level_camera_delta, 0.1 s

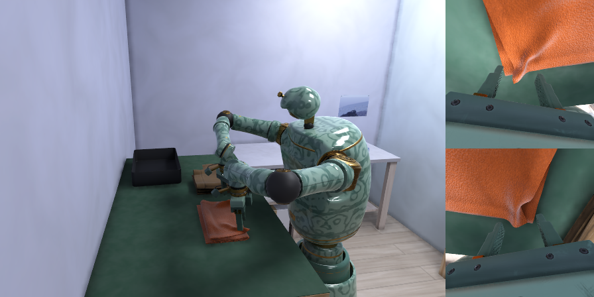R 37 620 1271, 10 99 3, -54 3 84, 58. L 78 620 1042, 11 99 2, 20 -4 98, 57. Base. Camera 677, 0 30 95, 100 -1 0

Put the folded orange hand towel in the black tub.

R495485498500511503504 L495485501498490503504 B500500500
